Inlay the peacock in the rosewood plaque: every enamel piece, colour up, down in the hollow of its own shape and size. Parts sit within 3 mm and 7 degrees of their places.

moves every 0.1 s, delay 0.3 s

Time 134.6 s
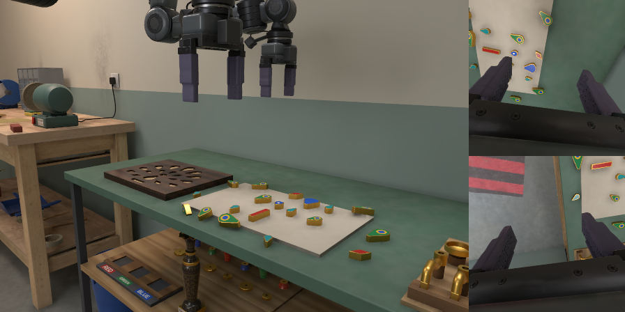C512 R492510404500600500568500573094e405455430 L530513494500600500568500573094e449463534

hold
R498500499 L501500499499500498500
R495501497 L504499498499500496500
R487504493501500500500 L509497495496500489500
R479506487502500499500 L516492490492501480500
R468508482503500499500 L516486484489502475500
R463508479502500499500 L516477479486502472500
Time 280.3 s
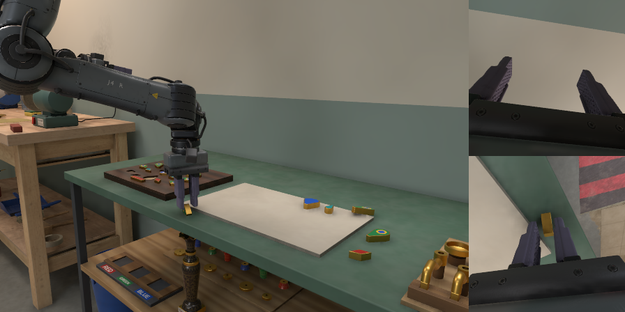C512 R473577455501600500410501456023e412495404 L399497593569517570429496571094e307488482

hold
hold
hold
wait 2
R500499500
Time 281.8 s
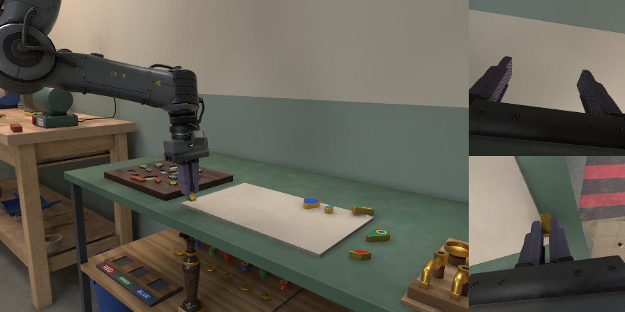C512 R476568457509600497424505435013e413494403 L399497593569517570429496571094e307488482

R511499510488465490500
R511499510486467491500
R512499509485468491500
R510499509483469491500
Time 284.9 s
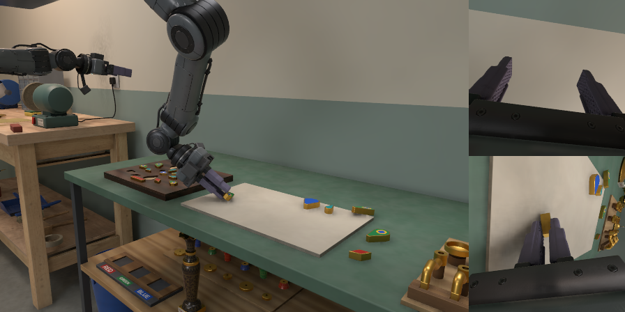C512 R496575474576562481560421485013e483478431 L399497593569517570429496571094e307488482

hold
hold
hold
hold
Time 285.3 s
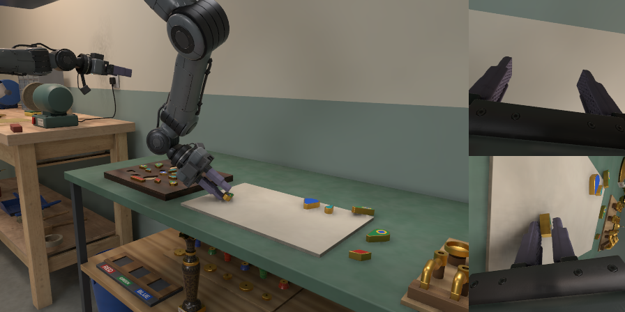C512 R496575474576562481560421485019e483478431 L399497593569517570429496571094e307488482

hold
R499499500
hold
R499499500
R499499500
R498498500
R497498500
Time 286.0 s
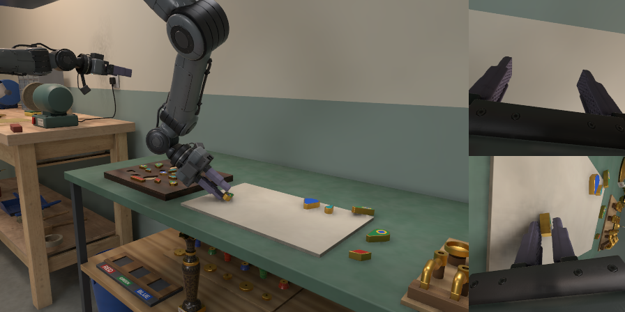C512 R496575474576562481560421485019e483478431 L399497593569517570429496571094e307488482

R496497501
R495495502
R492493502
R489492502
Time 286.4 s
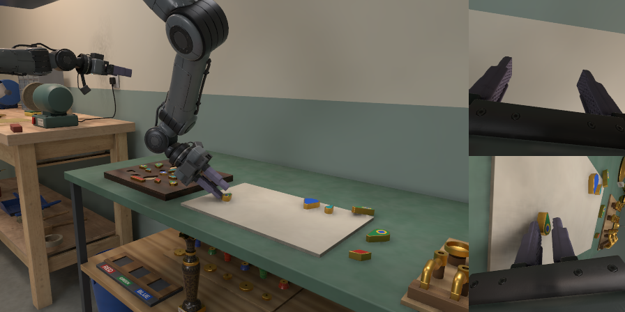C512 R495574474576562481560421485019e483478431 L399497593569517570429496571094e307488482

R490491502
R496489501
R500487500
R501486500500500502500
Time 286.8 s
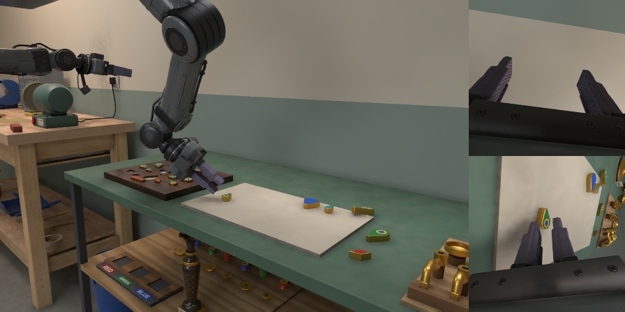C512 R491571475576562481560421485019e481479428 L399497593569517570429496571094e307488482

R502488499501500506500
R504492499503500511500
R505497499503500514500
R506500499504500516500
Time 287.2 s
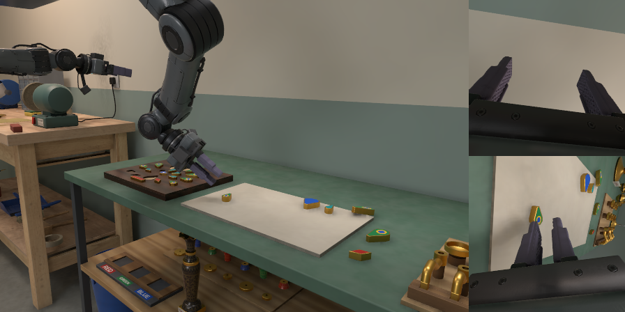C512 R490565475575564481562423485019e481479424 L399497593569517570429496571094e307488482

R505502499504500518500
R506502499504499518500
R506502499505499517500
R507501499505500517500e485505488
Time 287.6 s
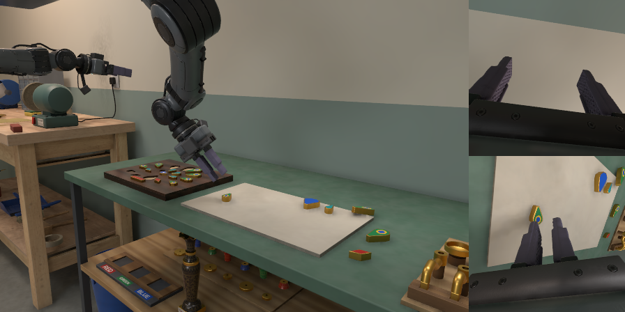C512 R493564475558580485578440481019e480476412 L399497593569517570429496571094e307488482

R506502499504501518500
R504502499504500518500
R505501499504500517500
R506500499503500516500
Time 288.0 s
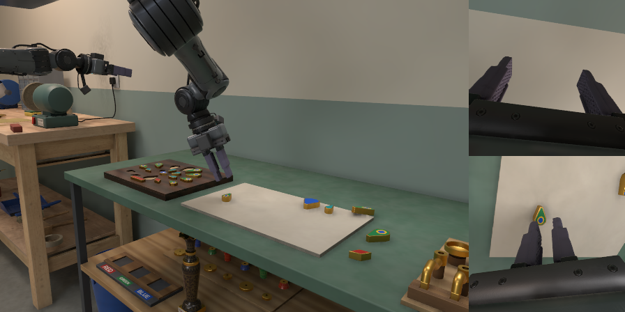C512 R495565474534594492591465478019e473477404 L399497593569517570429496571094e307488482

R504500500503500514500
R503500500502500510500
R502500499501500507500
hold
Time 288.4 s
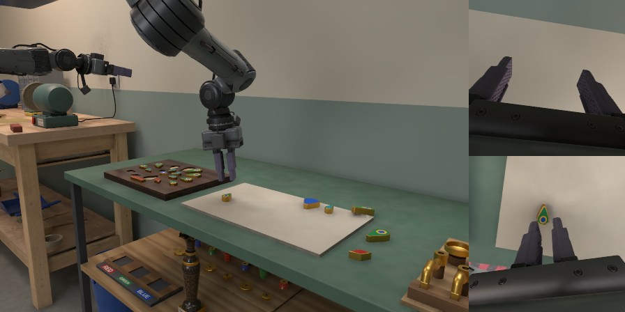C512 R497565474509600498597491477019e473478405 L399497593569517570429496571094e307488482

R500500500500500501500
hold
hold
R500500500500500500513
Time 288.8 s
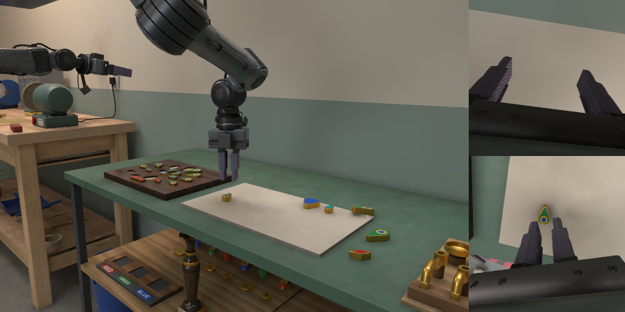C512 R498565474500600500597499477019e475477406 L399497593569517570429496571094e307488482

hold
hold
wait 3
R500501500500501500500
R500502500500503500500
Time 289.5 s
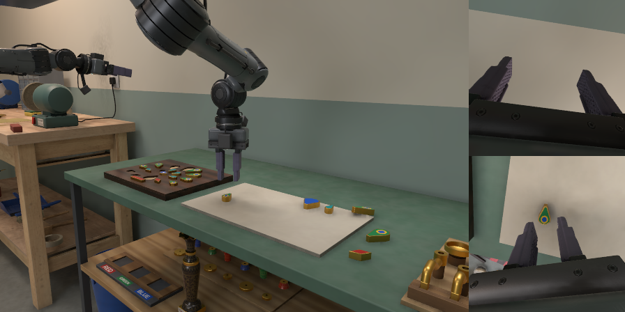C512 R498565474500600500597500477032e475477406 L399497593569517570429496571094e307488482

R499503499500506500500
R498506499501511500500
R497508499501515500500
R497508498500515500500e491507500
